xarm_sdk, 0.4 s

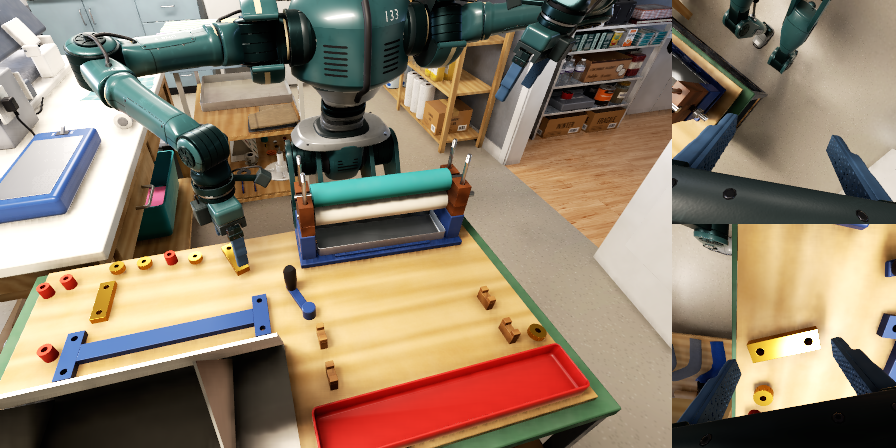R 396 -344 60, 0 0 -100, 94 35 0, 95. L 318 263 277, -23 -12 -97, -45 89 0, 94. Base. Camera 934 -265 548, -73 18 -66, 25 97 -1
right.set_servo_cartesian([395.9, -343.8, 60.5, 179.9, -0.2, 110.4])
right.set_gripper_position(735)
left.set_servo_cartesian([318.0, 263.3, 276.8, -180.0, -14.7, -153.1])
left.set_gripper_position(730)
base.move(0.0, 0.0, 0.0)

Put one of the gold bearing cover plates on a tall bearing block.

right.set_servo_cartesian([395.5, -344.0, 39.9, 179.9, -0.1, 110.9])
